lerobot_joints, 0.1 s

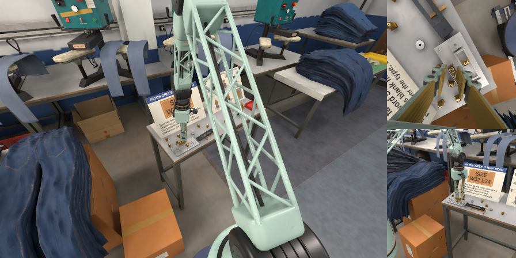R joints 10 49 109 0 22 -69, 751 -129 890, -1 0 -100, -86 52 1, 27. Torso joints 225. Camera 53 171 1660, 65 -34 -68, -47 -88 0
{"j1.pos": 10.2, "j2.pos": 48.7, "j3.pos": 109.4, "j4.pos": 0.3, "j5.pos": 22.3, "j6.pos": -69.5, "grip.pos": 15, "t1.pos": 225.0}

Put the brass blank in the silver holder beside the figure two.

{"j1.pos": 10.2, "j2.pos": 49.7, "j3.pos": 106.3, "j4.pos": 0.0, "j5.pos": 23.9, "j6.pos": -48.6, "grip.pos": 16, "t1.pos": 225.1}
